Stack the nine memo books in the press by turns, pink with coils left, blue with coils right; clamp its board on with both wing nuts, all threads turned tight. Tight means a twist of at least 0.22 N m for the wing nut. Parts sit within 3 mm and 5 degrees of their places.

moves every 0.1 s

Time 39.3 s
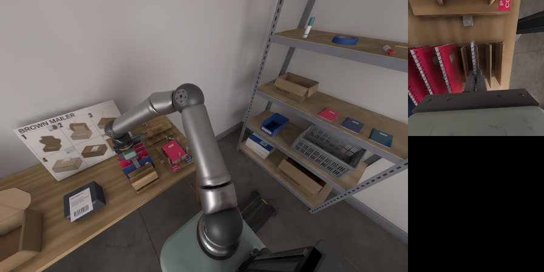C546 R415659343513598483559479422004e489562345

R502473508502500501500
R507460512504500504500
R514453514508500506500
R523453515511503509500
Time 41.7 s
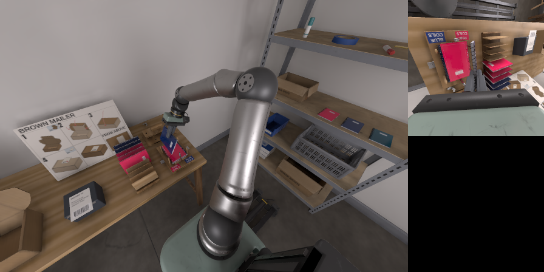C546 R454634371461587469431450447004e534545330

R500510500
R500521500
R499529500
R499530501
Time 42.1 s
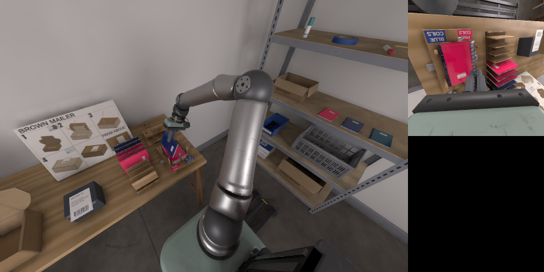C546 R454644372461587469431450447004e534548334

R500526501
R500519500
R500511500
R500504500500500500540
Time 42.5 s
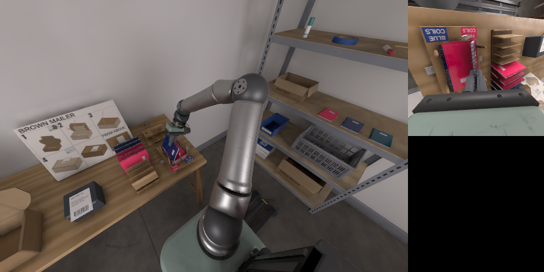C546 R454651372460586469432450447004e533552338

R501502500500500500540
R500501500500500499540
R500500500500500499540
R500499500500500500540
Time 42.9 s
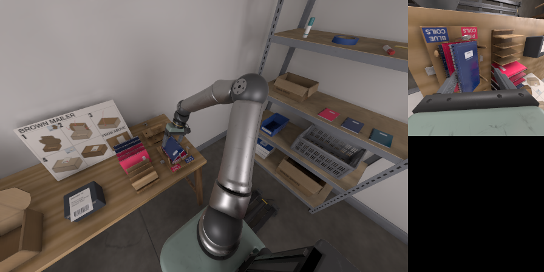C546 R454652372461587469431450447084e533552338

R500499500500500500526
hold
R500500500
R500502500501500499500
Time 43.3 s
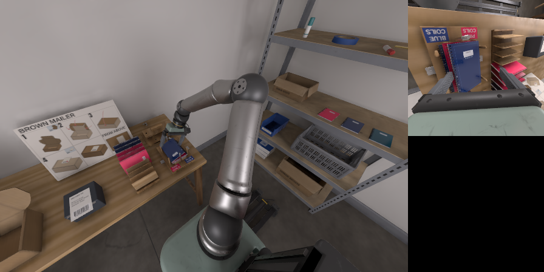C546 R454652372461587469431451447110e533552338

R500508500504500495500
R500514500509500489500
R500518500512500485500
R502519501513500483500
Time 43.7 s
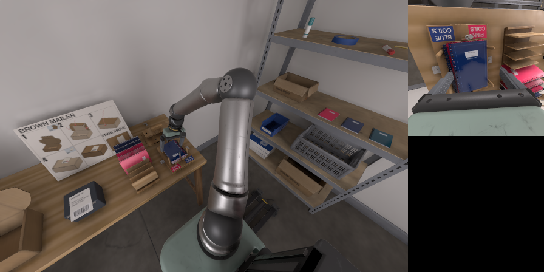C546 R454658372477596482424471442110e524548336

R504516503513500483500
R504512504512500485500e468491490
R504508503509500488500e476495493
R504506503507500492500
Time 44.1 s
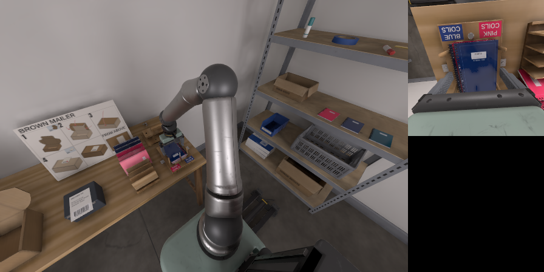C546 R456663373498600498421497439110e510544331

R503503502504500496500
R503501502
R504500503
R504499503
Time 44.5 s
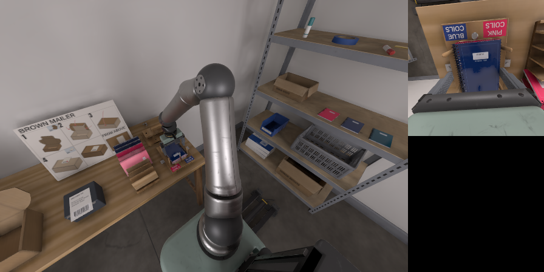C546 R458664374500600500421500439110e508544331

R503499502
R503499502
R503500502
R503500503
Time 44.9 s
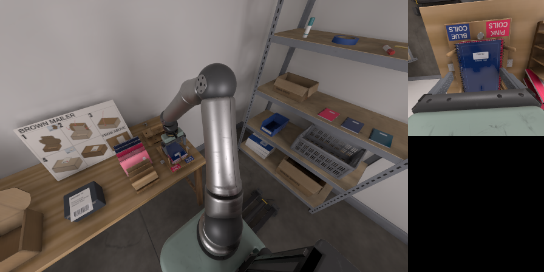C546 R459663375500600500421500439110e509543331

hold
hold
hold
R499496499
R499491499
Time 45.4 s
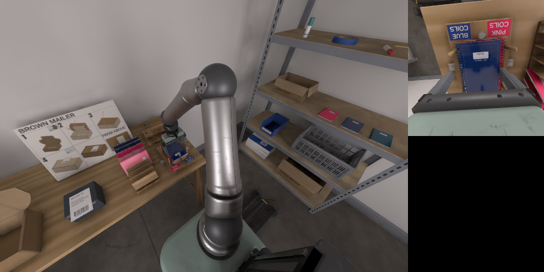C546 R459663375500600500421500439110e509543330

R499478499
R497466499500503499460
R487461496500512498460
R474463492499521497460
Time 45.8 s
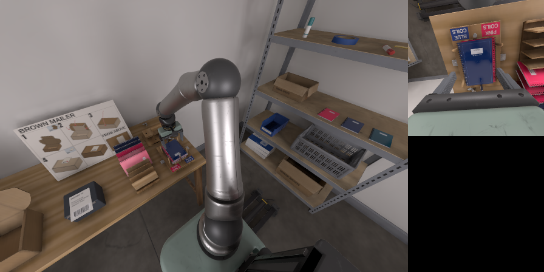C546 R456650375501600500416501446080e508538323

R464477489499529495460
R460491487499533495460e472506503
R458499486499534495460e471509506
R460499486500535495489e469511505
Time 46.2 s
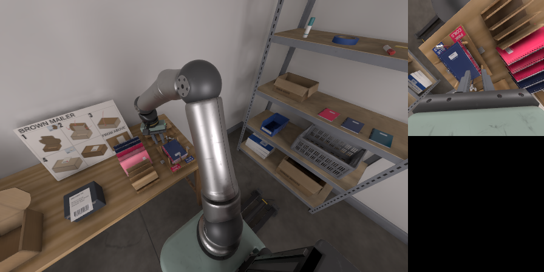C546 R439643369507600497401507491025e496540322

R458500486500535495500e468512505
R458500486499535495500
R458500485499534495500
R459499486500534495500
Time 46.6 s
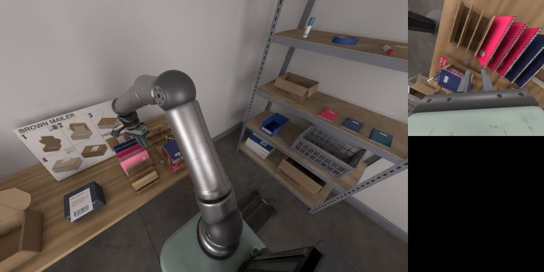C546 R423643363512599491408514537023e482546324

R461499487500532496500
R465502488499529496500
R476508490499521497500
R488513493500512499500
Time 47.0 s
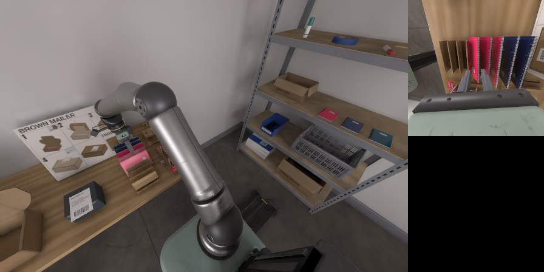C546 R407643358513598484435521573023e470552324

R496508497
R499503499
R500501500500500500500
hold
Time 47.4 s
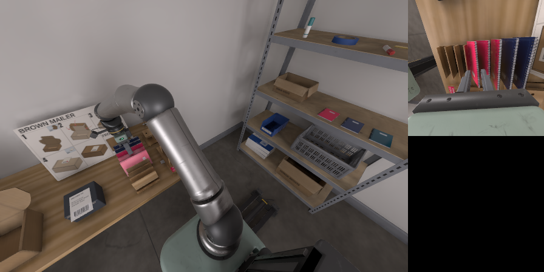C546 R405647356512598483441521578023e469553324

R501502500
R501511498
R501520496
R502522496
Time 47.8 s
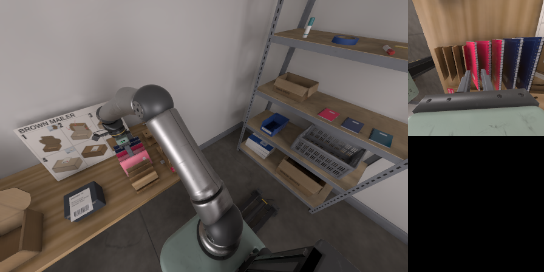C546 R405651355513598483441521578023e468554325

R504518495
R506513492e503499502
R509509488
R510507488
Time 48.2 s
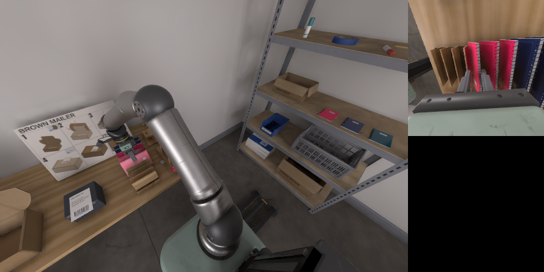C546 R408658352513598483441521578023e469554325

R507505490
R504504495
R501503498500500500477
hold
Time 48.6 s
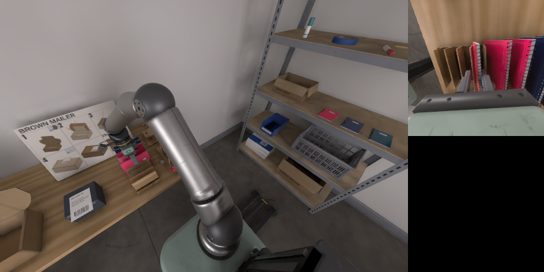C546 R410660349512598484441521578011e470552324

hold
hold
R500499501
R501487504
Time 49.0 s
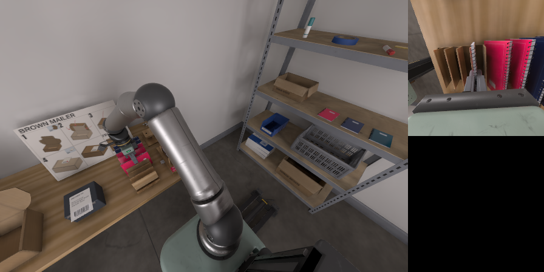C546 R410659349513598483441521578004e470552324

R502472507501500501500
R507459511504500503500
R513451514508500506500
R521449515512499508500
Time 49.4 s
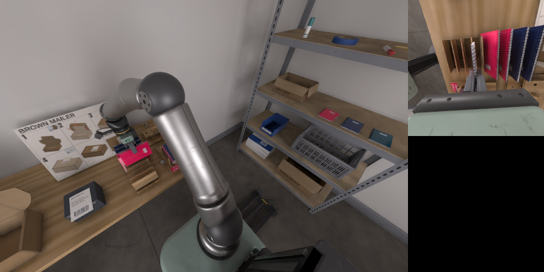C546 R414640355506600492439509579004e478544318

R527455514513495509500
R531472514509484502500
R532489513503474493500
R530500512500470488500e507501507
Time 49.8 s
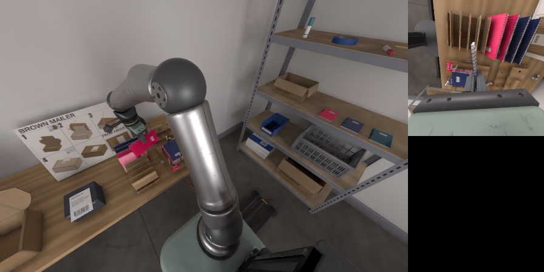C546 R428630361507600504419503559004e490534308

R529503512499470487500
R528504512498470487500
R526504512498469486500
R527504512498469486500
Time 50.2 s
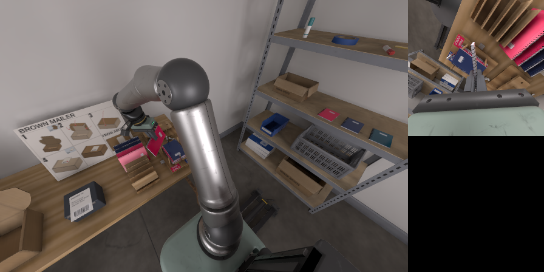C546 R440631366524597509404522515004e491535312

R527504512498470487500
R527503512498470487500
R526502512499470487500
R524503512499471487500
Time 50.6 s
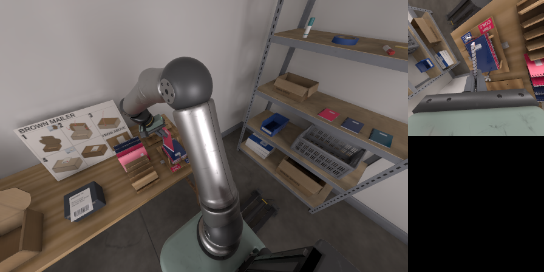C546 R452633371536591521414541471004e493535311

R522503512499473488500
R517502509499479491500
R512501506499486494500
R506501503499493497500
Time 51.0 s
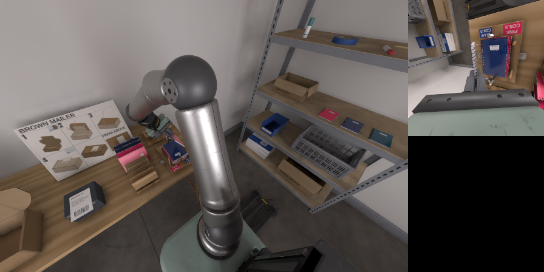C546 R459634375540587530431550448004e494534310

hold
hold
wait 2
R500500498
R501502497501500500500
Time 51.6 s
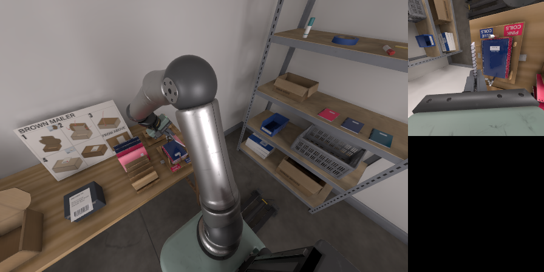C546 R459634375540587530431550447004e495533310

R501510498
R500519499
R500526500e496508514
R500528500
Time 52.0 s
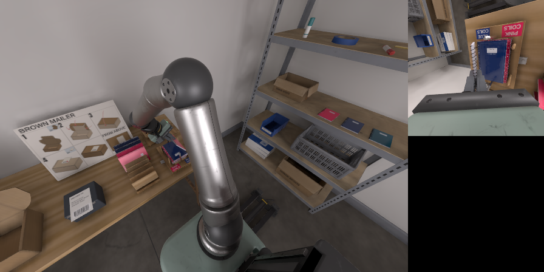C546 R459643374540586531431550448004e493535313

R500524501
R500518500
R500510499500500501500
R500505500500500501540
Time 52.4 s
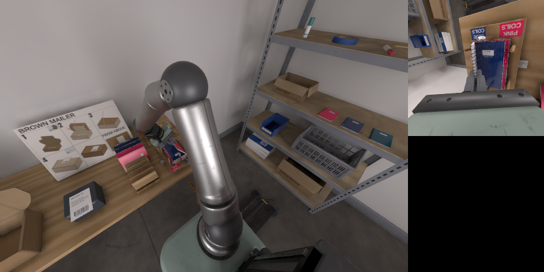C546 R459650374539587531431550448004e491538317

R500501500500500500540
R500501500500500500540
R500500500500500500540
R500499500500500500540
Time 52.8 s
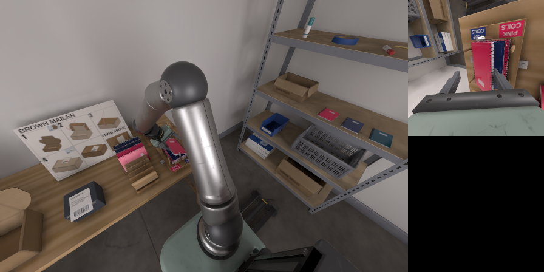C546 R459650374540587531431550448086e490538318

R500499500500500500535
R500500500
hold
R500501500499500501500
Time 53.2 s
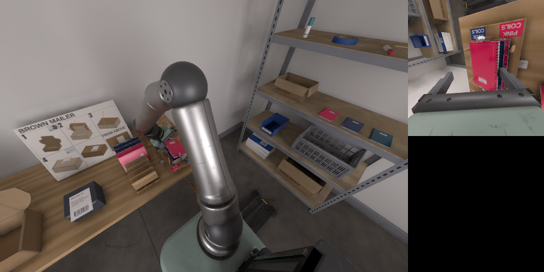C546 R459650374539587531431550447110e490538318

R501508500495500506500
R501515501491500511500
R500519500488500515500
R499519499487500517500
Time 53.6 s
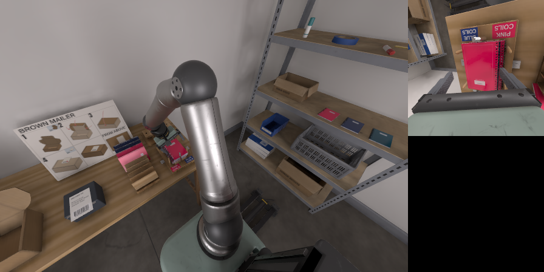C546 R459657374523596517424529442110e496539321

R497516498488500517500
R495513497489500515500
R496509497491500512500
R497507498493500509500
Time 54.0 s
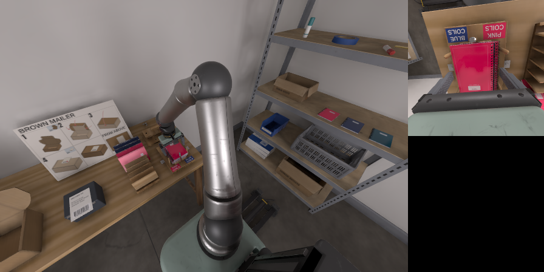C546 R458662373502600502421503439110e505541327

R497503498
R496501498
R496500497
R497500497
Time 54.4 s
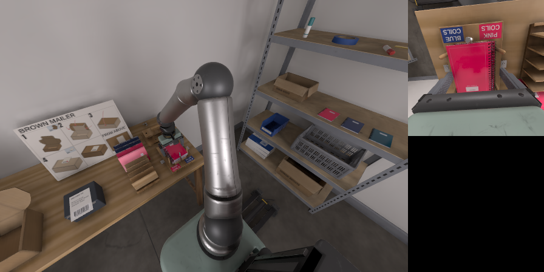C546 R456662372500600500421500439110e506542329

R497499497
R497499497
R497499498
R497500498
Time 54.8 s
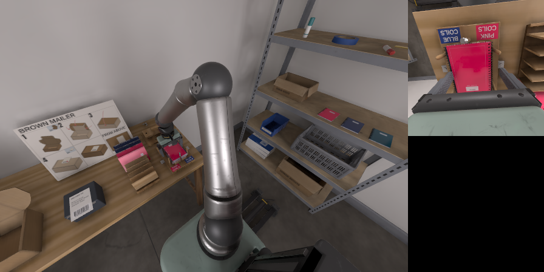C546 R455662371500600500421500439110e505542328

hold
hold
hold
R500496500
R501491501e507497498
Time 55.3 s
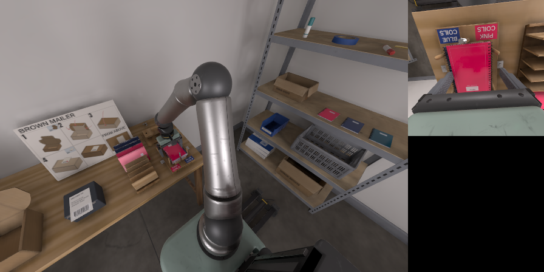C546 R454662370500600500421500439110e505542328

R500478501e509493491
R497467501499498501460
R482462501498488501460
R467466503496477500460
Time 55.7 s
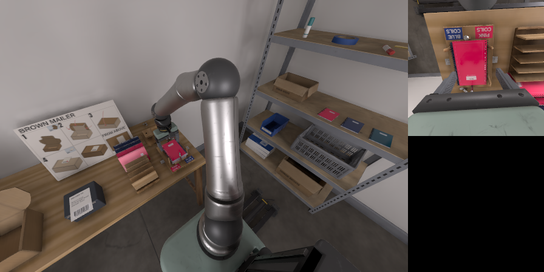C546 R451648371499600499426499433077e508539324

R456480503495470500460
R452493503495467501460
R450500504495466501484
R450500504495466501500
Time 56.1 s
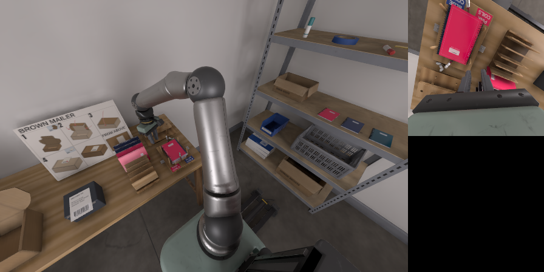C546 R431643373501600491466492406022e500548335

R450500504495466501500
R451500504495466501500
R451500504496466501500
R451500504496466501500
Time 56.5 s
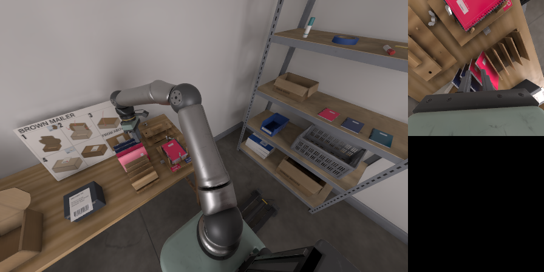C546 R409643374506599485518485403022e484564344

R454500504496468501500
R459501504496471501500
R473507502497480501500
R486513500499489500500
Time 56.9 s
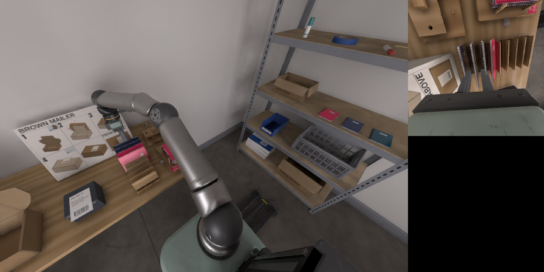C546 R392644375512598483556479420022e465580344

R496509501
hold
R500500500500500501500
hold
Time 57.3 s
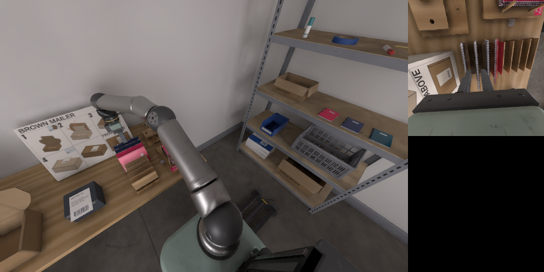C546 R390646375513598483559479422022e463582344

R500501499500500500494
R502511498e506502504
R504521496e509503507
R505527495e508504507
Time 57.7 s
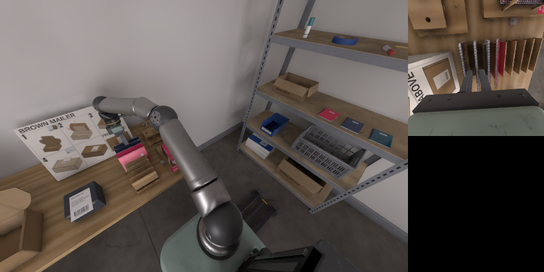C546 R391650375513598484559479422016e465583346

R504527494
R503519497
R501508499500500500483
R500502499
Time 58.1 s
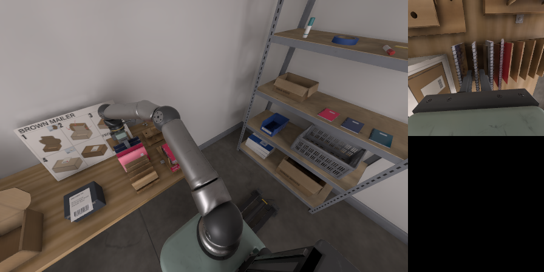C546 R392660373513598483559479422006e466585348

hold
hold
R499499502
R499488505501500501500
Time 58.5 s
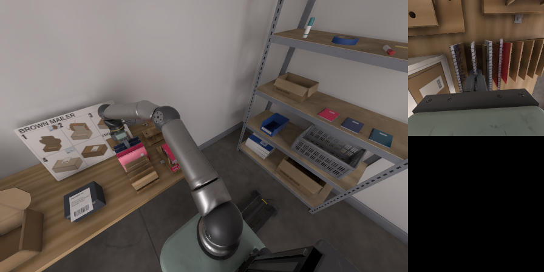C546 R393659373513598483559478422004e466585348

R500473509502500502500
R506459513505500504500
R513452516509500507500
R524451516512502510500e547451494
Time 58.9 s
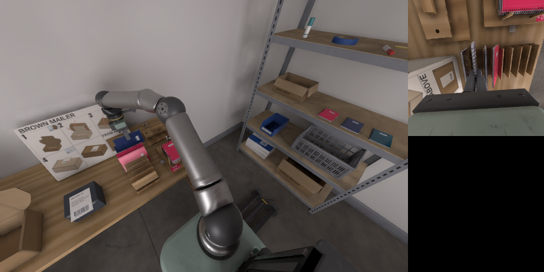C546 R397641378505600493560491421004e473574346

R532457513512507511500e557449491
R538474504504517508500e551462491
R539491496494526504500
R538501493488530502500
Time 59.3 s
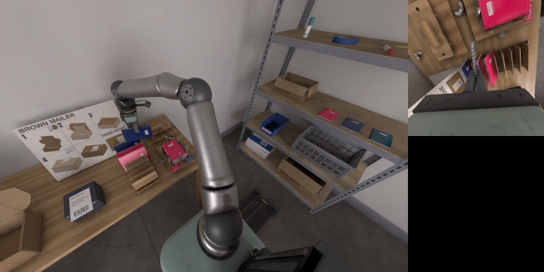C546 R414632379494600495534497406004e494557342

R537502492486530502500
R536502492486530502500
R535502492487530502500
R535502492487530501500
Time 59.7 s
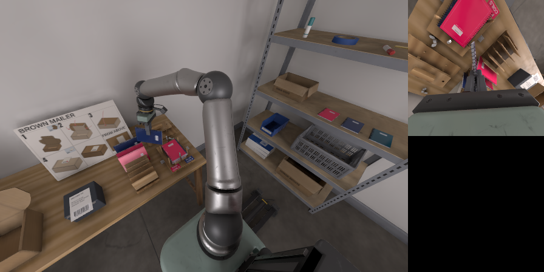C546 R427633376486597481494480402004e509551340

R535502493486530501500
R535502494486530502500e533491490
R534502493487529502500e532491488
R533502494488528502500
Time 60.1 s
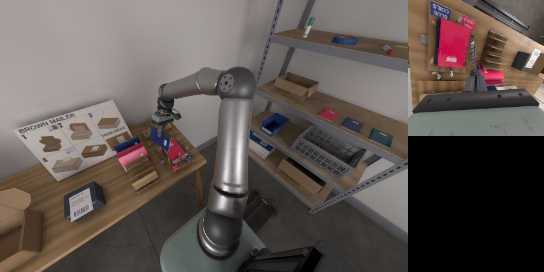C546 R445634373470591471449459425004e522547334

R529502495489526501500
R523501496491520501500
R516501498493514501500
R509500499
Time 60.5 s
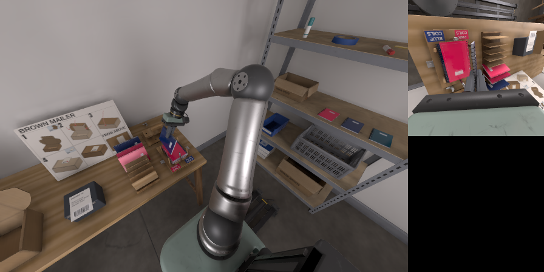C546 R454635371460586469431450447004e530543329

R503500500499502500500
R499500500
hold
hold
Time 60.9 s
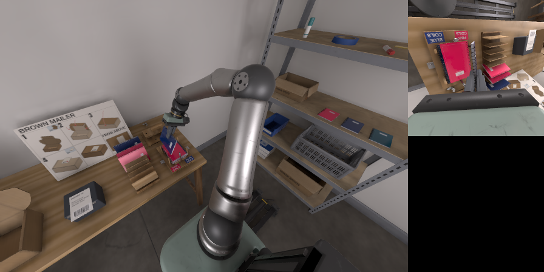C546 R454635371460586470431450448004e531543328

hold
hold
R500515500
R501529500500499500500
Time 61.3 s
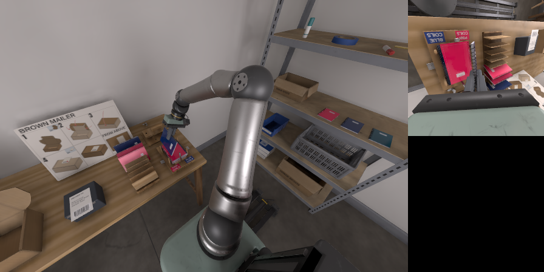C546 R454639371460586469431450448004e531544330

R501531501
R500526500
R500516500
R501507501500500499540
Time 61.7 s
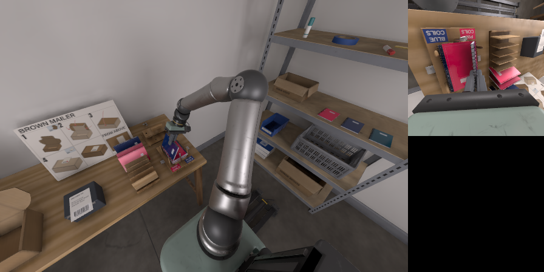C546 R454649371460586469432450447004e531549335

R500502500500500499540
R499500500500500500540
R500499500500500500540
R500499500500500500540
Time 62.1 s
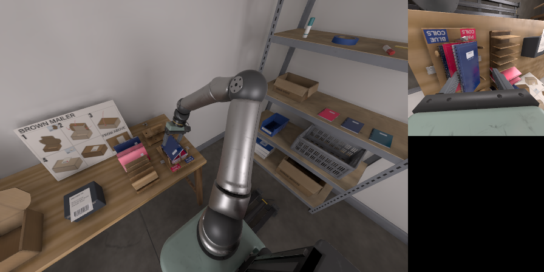C546 R454649372461587469431450447086e530549335

R500500500500500500533
hold
R500500500
R499501500501500499500
